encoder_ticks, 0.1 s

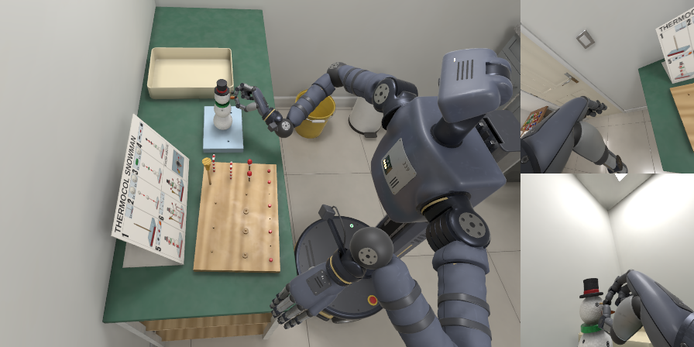R joints 18 62 -50 110 -57 -88 146, 549 -440 205, 94 -31 -16, -7 -62 78, 1, tips 18 34 106, 19 57 108, 7 44 67, -10 42 60, -22 40 54. L joints 96 69 -65 124 72 -105 70, 462 315 349, 0 0 -100, -92 -38 0, 96, tips 15 12 123, 21 -106 124, 4 -106 125, -13 -107 122, -28 -104 102. Torso joints 691. Base. Camera 619 469 1090, -12 -53 -84, -99 11 7
2256,2753,1484,3300,1395,1042,3711,1,18,34,106,19,57,108,7,44,67,-10,42,60,-22,40,54,3138,2829,1313,3463,2873,858,2845,96,15,12,123,21,-106,124,4,-106,125,-13,-107,122,-28,-104,102,691,0,0,2048

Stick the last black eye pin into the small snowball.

2257,2760,1486,3306,1408,1055,3705,0,18,35,105,19,53,107,7,44,66,-10,42,60,-21,40,54,3138,2829,1313,3463,2873,858,2845,96,15,12,123,21,-106,124,4,-106,125,-13,-107,122,-28,-104,102,691,0,0,2048
